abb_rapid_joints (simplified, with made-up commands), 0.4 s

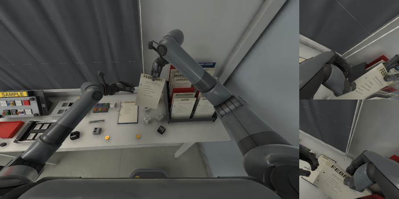R joints 57 31 -35 95 61 -97 60, 598 -23 351, -41 27 -87, 91 9 -40, 0, tips 16 39 123, 24 55 125, 6 55 124, -13 54 120. L joints 10 46 -17 120 69 -48 82, 566 103 300, -1 -97 -25, -89 -11 44, 19, tips 17 -29 124, 25 -64 125, 6 -65 124, -14 -65 121. Torso joints 722. Base. Head 0 50. Camera 127 0 722, 64 0 -77, 0 -100 0
T_ROB_R: MoveAbsJ [56.8,30.6,-34.7,95.2,60.7,-97.4,59.6], v10, fine, tool0;
T_ROB_R: g_MoveTo 0.0;
T_ROB_R: Set_thumb [16.5,38.7,123.3];
T_ROB_R: Set_index [24.2,55.3,124.6];
T_ROB_R: Set_middle [5.6,54.7,124.1];
T_ROB_R: Set_ring [-13.2,54.0,120.2];
T_ROB_L: MoveAbsJ [10.5,45.7,-16.9,119.6,69.2,-48.2,82.3], v10, fine, tool0;
T_ROB_L: g_MoveTo 19.2;
T_ROB_L: Set_thumb [16.7,-28.8,123.8];
T_ROB_L: Set_index [25.1,-64.5,124.7];
T_ROB_L: Set_middle [5.6,-64.7,124.4];
T_ROB_L: Set_ring [-14.1,-64.5,121.1];
Set_torso [722.0];
Set_base [0.0,0.0,0.0];
Set_head [-0.1,50.4];

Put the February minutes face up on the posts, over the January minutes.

T_ROB_R: MoveAbsJ [56.9,30.6,-34.6,95.1,60.8,-97.5,59.6], v10, fine, tool0;
T_ROB_R: Set_thumb [21.5,70.8,107.1];
T_ROB_R: Set_index [22.2,36.5,115.7];
T_ROB_R: Set_middle [5.6,46.8,120.2];
T_ROB_R: Set_ring [-13.3,50.9,119.3];
T_ROB_L: MoveAbsJ [11.0,44.7,-18.1,119.0,68.1,-47.2,81.4], v20, fine, tool0;
T_ROB_L: g_MoveTo 19.0;
T_ROB_L: Set_thumb [16.8,-28.8,123.8];
T_ROB_L: Set_index [24.9,-64.1,124.7];
T_ROB_L: Set_middle [5.6,-65.1,125.1];
T_ROB_L: Set_ring [-14.0,-64.6,121.1];
